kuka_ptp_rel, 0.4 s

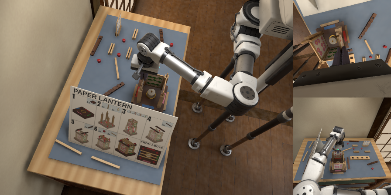R joints -90 96 85 115 -98 -92 66, 616 235 992, 0 -1 -100, 100 -2 0, 4. Torso joints 674. Base. Camera 575 753 1852, 1 -44 -90, -97 -21 10

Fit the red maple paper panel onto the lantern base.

PTP_REL {A1 0.11, A2 -1.61, A3 2.40, A4 0.87, A5 3.12, A6 1.32, A7 -0.67}
GRIP(0.0)
